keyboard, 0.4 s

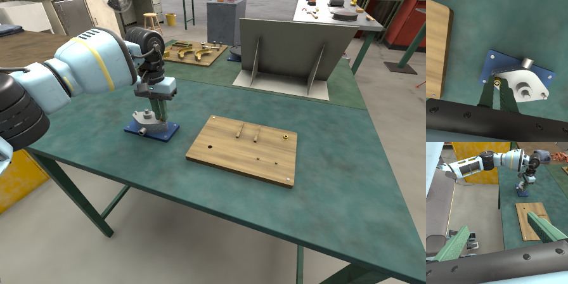R 209 24 95, -76 57 32, 25 -19 95, 110. L -163 352 506, 1 100 0, -97 1 24, 12. Camera 421, 0 68 74, 100 0 0

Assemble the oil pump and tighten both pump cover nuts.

L> r1 e2 z15
